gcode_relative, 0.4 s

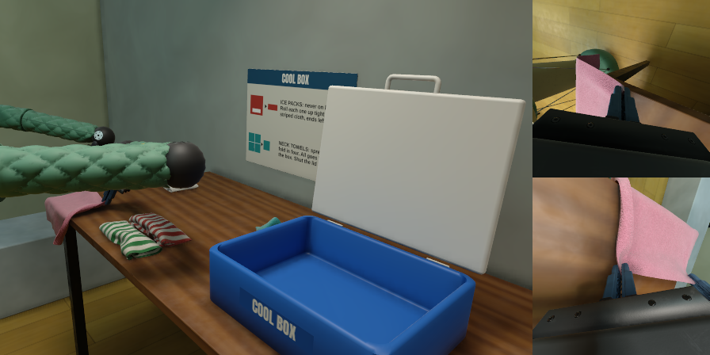R 616 -2 34, -23 41 -88, -31 83 47, 4. L 650 229 34, -43 5 -90, 89 -13 -43, 3. Camera -76 -1317 525, 74 61 -27, 64 -77 3

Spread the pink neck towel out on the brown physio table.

T1 G91 G1 X42.7 Y-6.3 Z-3.2 A0.0 B0.0 C0.0 S6.1
T2 G91 G1 X43.5 Y-6.0 Z-2.4 A0.0 B0.0 C0.0 S2.2
